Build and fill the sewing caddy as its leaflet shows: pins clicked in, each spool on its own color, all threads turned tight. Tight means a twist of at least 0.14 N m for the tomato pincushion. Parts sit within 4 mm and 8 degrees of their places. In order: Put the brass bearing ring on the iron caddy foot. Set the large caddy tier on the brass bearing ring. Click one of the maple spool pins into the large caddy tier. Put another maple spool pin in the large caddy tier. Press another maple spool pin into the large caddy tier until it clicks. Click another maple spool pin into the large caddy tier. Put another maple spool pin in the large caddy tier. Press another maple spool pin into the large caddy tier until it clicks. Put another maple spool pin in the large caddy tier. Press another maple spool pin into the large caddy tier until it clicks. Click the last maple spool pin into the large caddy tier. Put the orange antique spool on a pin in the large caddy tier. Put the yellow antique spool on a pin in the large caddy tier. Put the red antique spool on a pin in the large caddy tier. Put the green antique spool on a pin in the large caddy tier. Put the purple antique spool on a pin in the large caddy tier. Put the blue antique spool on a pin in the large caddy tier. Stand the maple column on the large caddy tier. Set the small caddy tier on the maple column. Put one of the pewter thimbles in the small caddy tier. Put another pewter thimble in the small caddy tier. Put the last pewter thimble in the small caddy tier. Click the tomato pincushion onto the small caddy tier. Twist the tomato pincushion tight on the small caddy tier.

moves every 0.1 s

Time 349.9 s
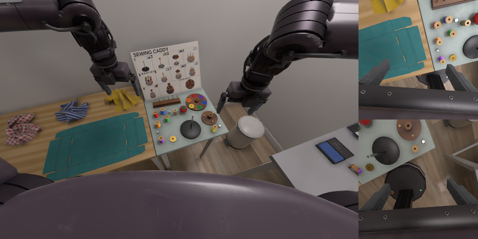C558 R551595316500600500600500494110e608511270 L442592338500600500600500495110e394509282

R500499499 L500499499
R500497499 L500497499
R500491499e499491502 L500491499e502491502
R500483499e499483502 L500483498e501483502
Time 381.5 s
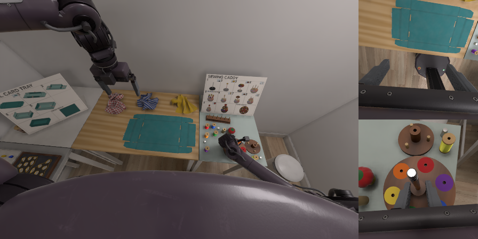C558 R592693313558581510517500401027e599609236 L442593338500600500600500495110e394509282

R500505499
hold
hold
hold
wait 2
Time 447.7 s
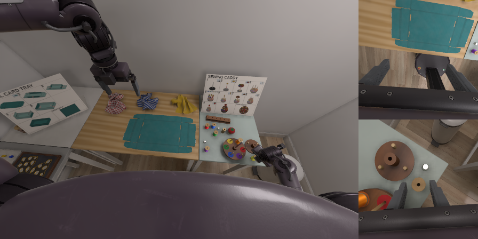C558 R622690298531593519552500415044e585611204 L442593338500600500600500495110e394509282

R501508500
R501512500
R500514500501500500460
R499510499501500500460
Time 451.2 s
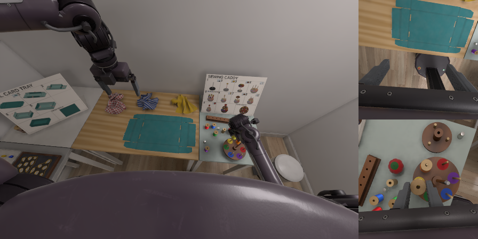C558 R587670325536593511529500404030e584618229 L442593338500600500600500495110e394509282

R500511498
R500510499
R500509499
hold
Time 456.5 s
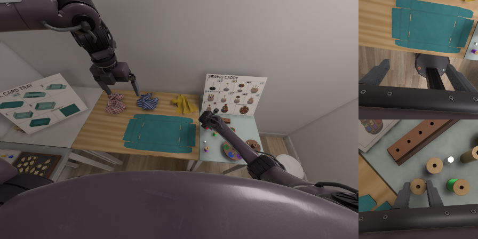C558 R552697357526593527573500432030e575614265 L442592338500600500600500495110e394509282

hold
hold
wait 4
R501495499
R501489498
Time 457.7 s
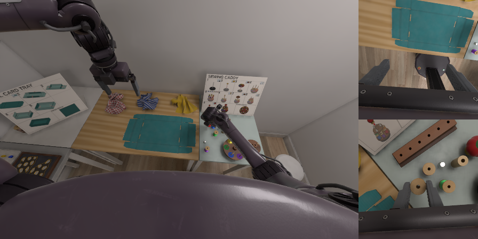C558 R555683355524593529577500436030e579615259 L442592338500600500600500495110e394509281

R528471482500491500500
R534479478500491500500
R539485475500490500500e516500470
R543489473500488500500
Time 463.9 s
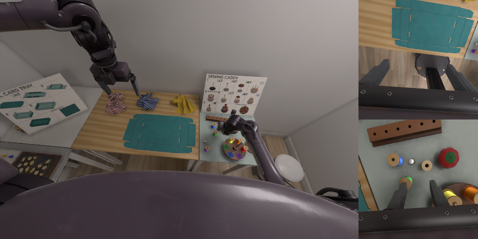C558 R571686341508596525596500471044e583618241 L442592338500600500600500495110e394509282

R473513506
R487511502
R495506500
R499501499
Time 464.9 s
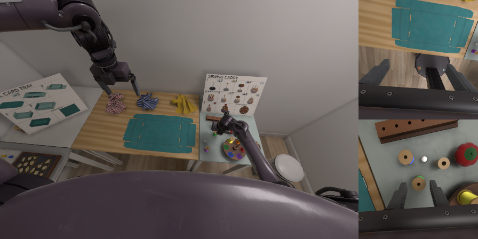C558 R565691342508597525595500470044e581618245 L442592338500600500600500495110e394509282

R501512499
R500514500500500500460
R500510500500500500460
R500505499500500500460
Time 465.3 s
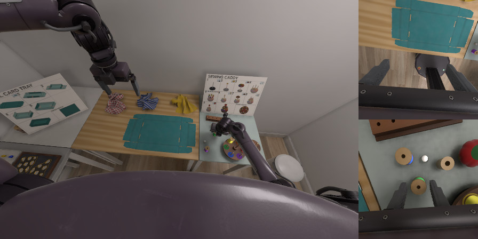C558 R565696342508597525595500470044e582618246 L442592338500600500600500495110e394509282

hold
R500500498500500500470
hold
hold
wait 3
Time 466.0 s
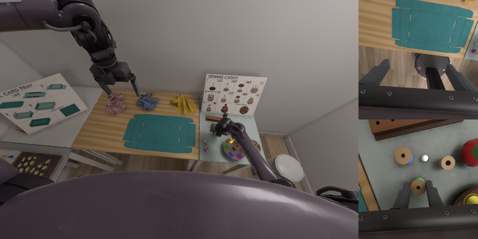C558 R565697342508597525595500470030e582618246 L442592338500600500600500495110e394509282

hold
R500495499
R501489498
R503479493500501500500e502500493
R507471484500503500500
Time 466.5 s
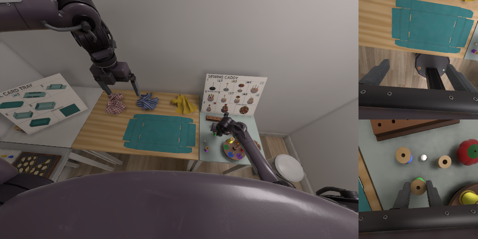C558 R566692340508597524595500469030e582618244 L442592338500600500600500495110e394509282

R512465476500505500500
R514463469500507500500
R515463466500508500500
R516465466500508500500
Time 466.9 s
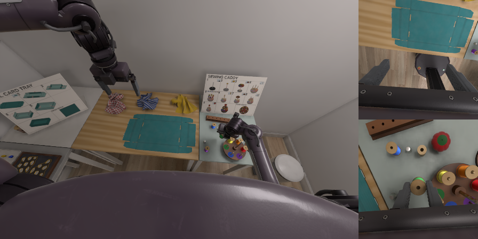C558 R571676329510596524592500461030e576621230 L442592338500600500600500495110e394509282

R516470468500507500500
R514477472499505500500
R510488479
R506498487499501500500
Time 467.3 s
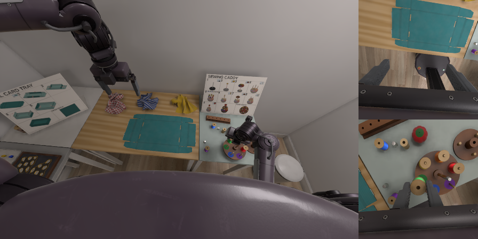C558 R577666317512597523589500454030e560623223 L442592338500600500600500495110e395509282

R503501494
hold
hold
hold
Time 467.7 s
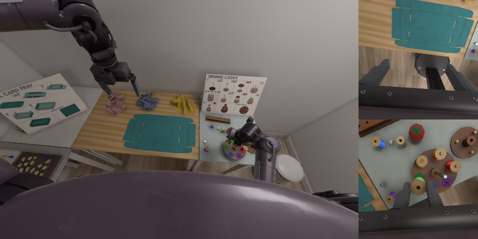C558 R578667315512597523589500454030e559623222 L442592338500600500600500495110e394509282

R500509498
R500518497
R501518498501501500500
R501514498e531492496
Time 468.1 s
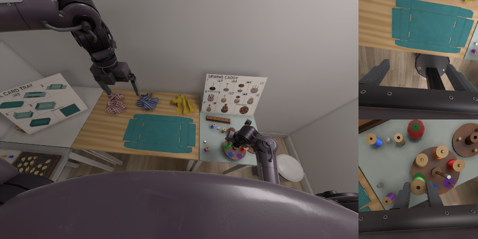C558 R578672315512597523588500453030e571621218 L442592338500600500600500495110e394509282

R501511499
R500509499500499500500
R499505499
R500501499
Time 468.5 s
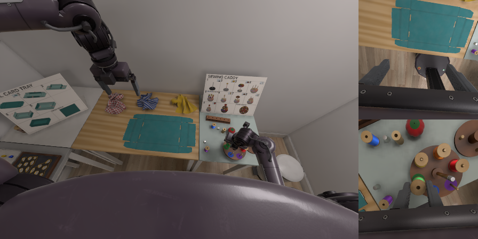C558 R578677315512597523589500453030e578618218 L442592338500600500600500495110e394509282

hold
hold
R500504499
R500509500
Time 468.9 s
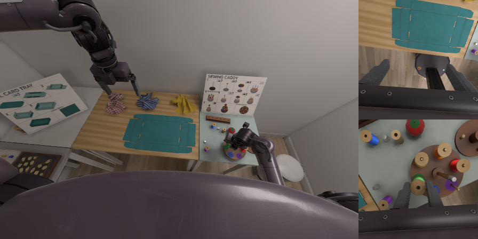C558 R578677315512597523589500454030e579618218 L442592338500600500600500495110e394509282

R500514500
R500517500
R500516500
R500512499500500500514
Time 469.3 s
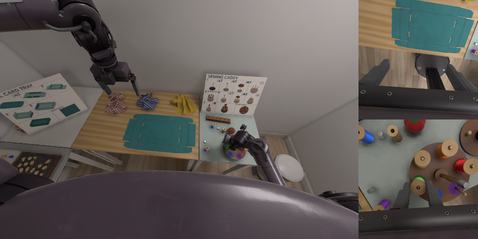C558 R578684315512597523589500453030e585616218 L442592338500600500600500495110e394509282

R500507499
R499503499
hold
hold
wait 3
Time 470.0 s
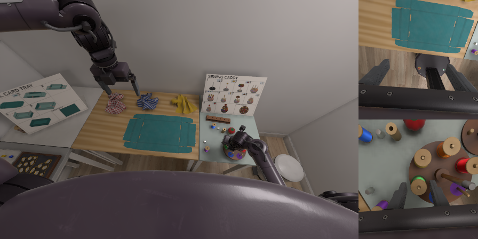C558 R578687315512597523588500453044e586615219 L442592338500600500600500495110e394509282

R501493499
R499485499
R492482499501498500500
R484483498500495500500
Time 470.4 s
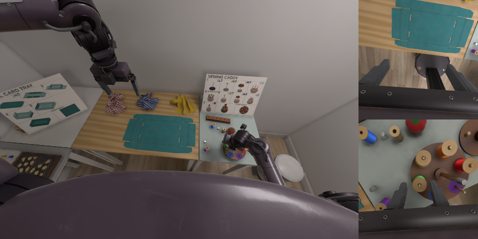C558 R577682315512597523589500455044e583616217 L442592338500600500600500495110e394509282

R471491497500490500500
R460501497500486500500
R456510496500484500500
R457514497500484500500e518495516
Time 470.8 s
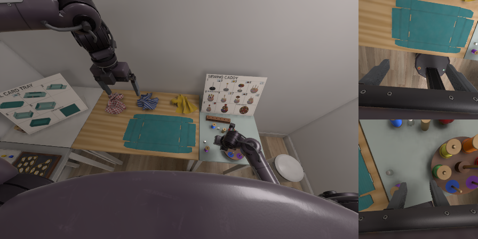C558 R561681314507597525596500473044e585616219 L442592338500600500600500495110e395509282

R462516497500486500500
R468517497500489501500
R478515497500493501500
R489511498
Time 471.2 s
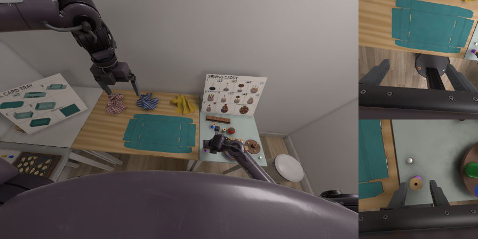C558 R547689313503597525599500489044e590615226 L442593338500600500600500495110e394509282

R497505499501499500500
hold
hold
hold
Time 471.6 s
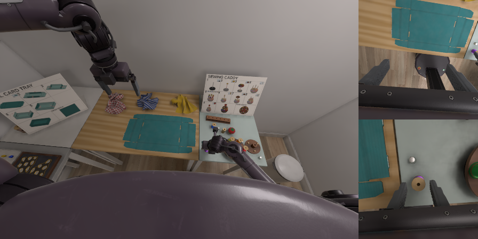C558 R546690313503596526600500490044e591614227 L442592338500600500600500495110e394509282

R500503499
R500508499
R500512499
R500514499500500500460
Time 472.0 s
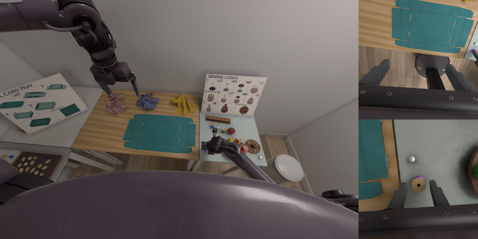C558 R546694313503597526600500490044e591614228 L442593338500600500600500495110e394509282

R500510499500500500460
R501505499500500500460
R500502499
hold
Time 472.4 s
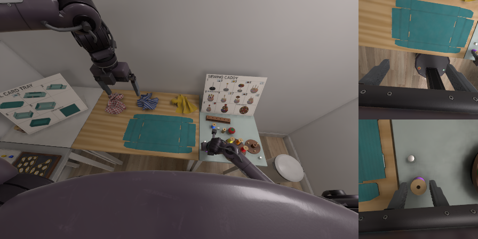C558 R546697313503597526600500490036e591614229 L442593338500600500600500495110e394509282

R500499499500500500464
hold
hold
hold
R501495499
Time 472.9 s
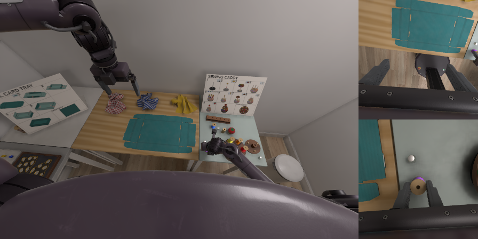C558 R546697313503597526600500490030e591614229 L442593338500600500600500495110e394509282

R502489499
R507480497500503500500
R514472495500507500500
R525470492500511500500
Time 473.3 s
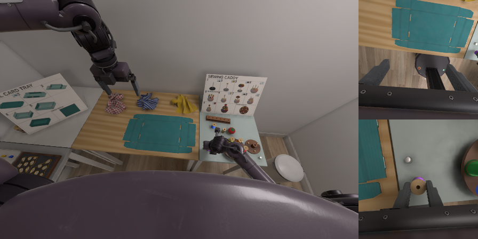C558 R549688312504597526599500485030e590614224 L442593338500600500600500495110e394509282

R536472490500514500500e490501475
R541475489500516500500
R541478489500518500500
R540480489500518500500
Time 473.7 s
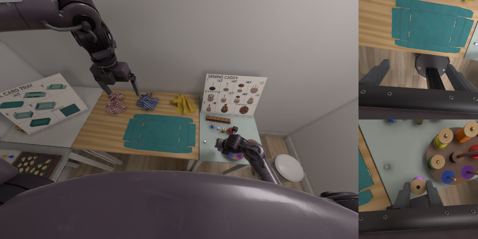C558 R566677308509597524593501462030e583615212 L442592338500600500600500495110e394509282

R539481490500518499500
R541480490500518499500
R543480489500517500500
R540483489500514500500
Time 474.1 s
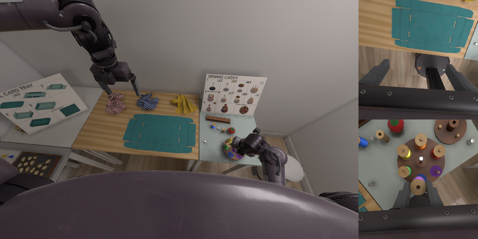C558 R584668303515597521579501439030e563619209 L442592338500600500600500495110e394509282

R535488490499511499500
R525496494499506499500
R514502497500503500500
R507502499
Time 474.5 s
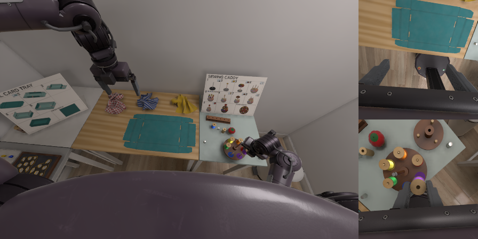C558 R596666300518597518572500431030e554621214 L442592338500600500600500495110e395509282

hold
hold
hold
hold
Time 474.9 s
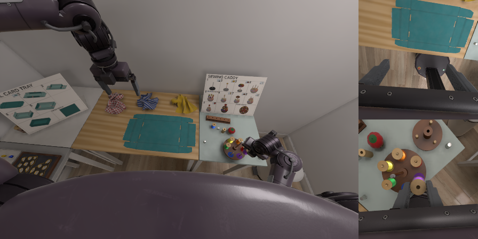C558 R596667300518597518572500430030e555621214 L442592338500600500600500495110e395509282

hold
R500500499
hold
R500500499
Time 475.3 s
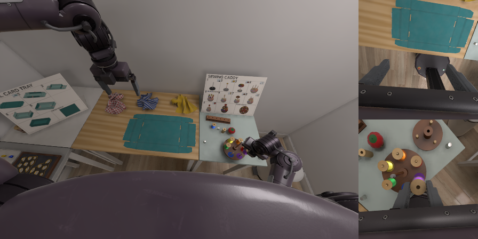C558 R596667300518597518572500430030e555621213 L442592338500600500600500495110e394509282

hold
hold
R500509499
R499517498e538491483
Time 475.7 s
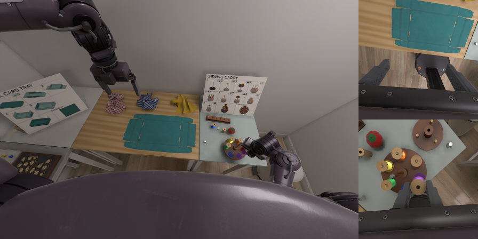C558 R596670300518597518572499430030e559621212 L442592338500600500600500495110e395509282

R499517498
R500514498
R500512499
R499509499
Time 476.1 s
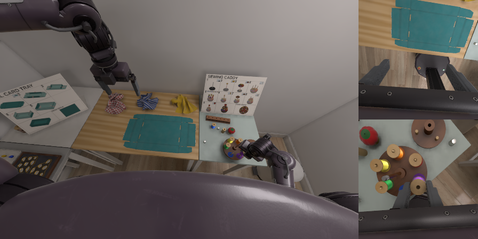C558 R595676300518597518572500430030e571617206 L442593338500600500600500495110e394509282

R499505499
hold
hold
R500503499
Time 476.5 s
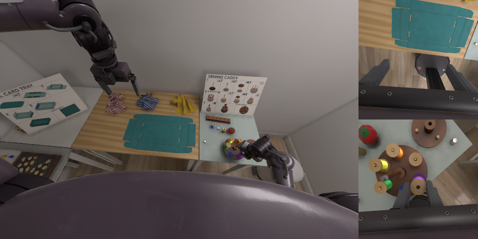C558 R595677300518597519572500430030e573616205 L442593338500600500600500495110e394509282

R500509499
R501514499
R501517499
R501516499
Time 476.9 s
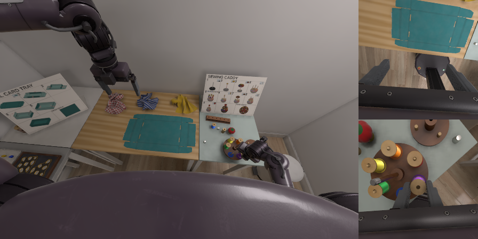C558 R596684300518597518572500430030e579614205 L442593338500600500600500495110e394509282

R501513499500499500514
R500507499
R500503499
hold
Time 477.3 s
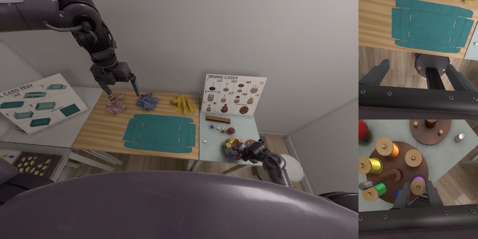C558 R596687300518597518572500431036e582613205 L442593338500600500600500495110e394509282

hold
hold
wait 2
R499492499
R499485499
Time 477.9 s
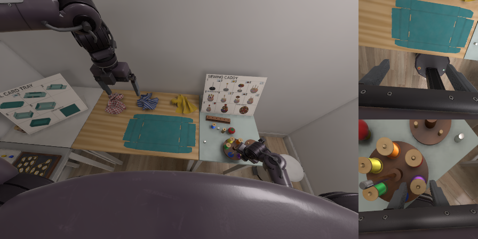C558 R596686300518597518572500431044e581613205 L442593338500600500600500495110e394509282

R495479502
R488477506
R477485514
R468496523
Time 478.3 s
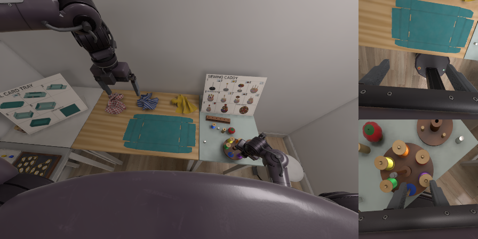C558 R590678304518597519572500431044e574616208 L442592338500600500600500495110e394509283

R468503532500498500500
R472507539500495500500
R477508544500491500500
R481507545501487500500e508504547
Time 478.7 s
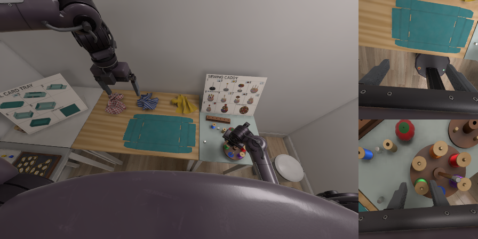C558 R578680320517597519577499437044e578620223 L442593338500600500600500495110e395509282

R483507546501484500500e507501548
R484507546500483501500e503499548
R482507546500484501500
R482508546501485500500
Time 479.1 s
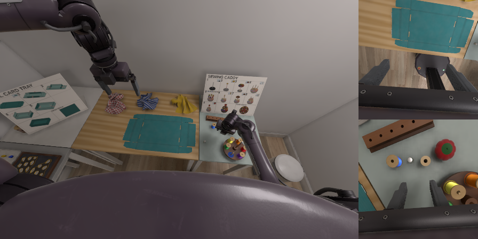C558 R570684341511597523590500457044e580619244 L442592338500600500600500495110e394509282

R485510542501487500500
R488511534500490501500
R491510521
R496508510501498500500
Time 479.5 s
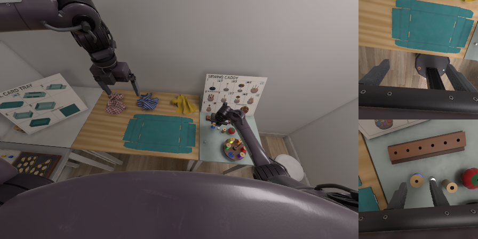C559 R565689357507597524596500471044e578615259 L442593338500600500600500495110e394509281

R499505502
hold
hold
hold
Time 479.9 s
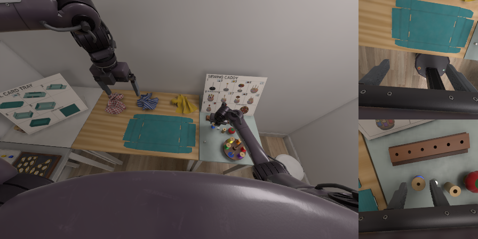C558 R564691358507597525596500472044e578615261 L442592338500600500600500495110e394509282

R500503500
R500507499
R500511499
R501514499500500500460
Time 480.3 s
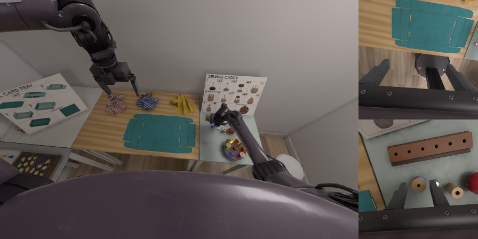C558 R564694358507597525596500472044e578615261 L442592338500600500600500495110e394509282

R500510499500500500460
R500505498500500500460
hold
hold
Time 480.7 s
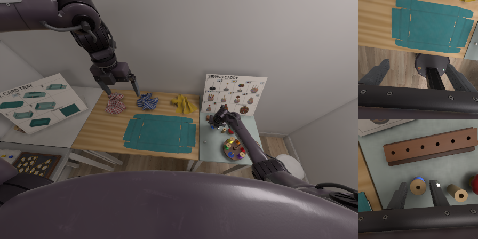C558 R565697358507597524596500472044e578615262 L442592338500600500600500495110e394509282

hold
hold
R500499499500500500470
hold
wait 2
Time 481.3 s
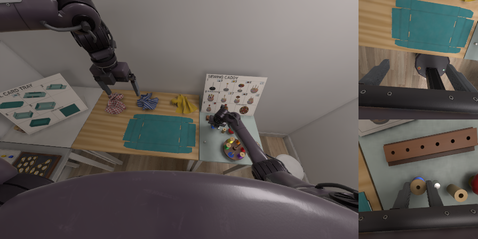C558 R565697358507597524596500472030e578615262 L442592338500600500600500495110e394509282

hold
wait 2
R500494499
R501489497
R504482488500502500500
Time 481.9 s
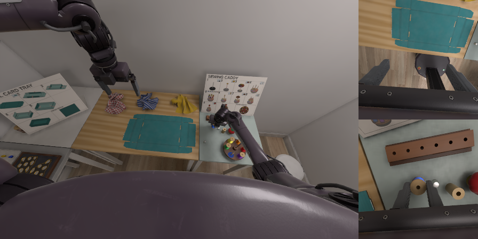C558 R565694357507597524596500472030e578615261 L442592338500600500600500495110e394509281

R507476477500504500500
R511473466500506500500
R514475458500509500500
R515476455500511500500
